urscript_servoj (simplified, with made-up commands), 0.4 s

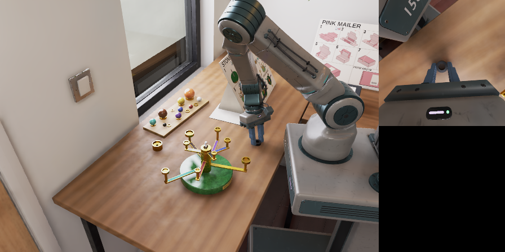R joints -11 46 -52 144 65 43 -49, 264 -129 16, -17 19 -97, 76 66 0, 27. Torso joints 570. Base. Camera 338 831 758, 16 -80 -58, -98 -17 -3
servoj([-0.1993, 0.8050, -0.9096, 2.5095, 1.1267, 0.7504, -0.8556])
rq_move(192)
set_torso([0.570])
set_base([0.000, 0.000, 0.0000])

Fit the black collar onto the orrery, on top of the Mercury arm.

servoj([-0.2233, 0.7797, -0.9424, 2.5140, 1.0860, 0.7624, -0.8250])
rq_move(255)
set_base([0.000, 0.000, -0.0001])
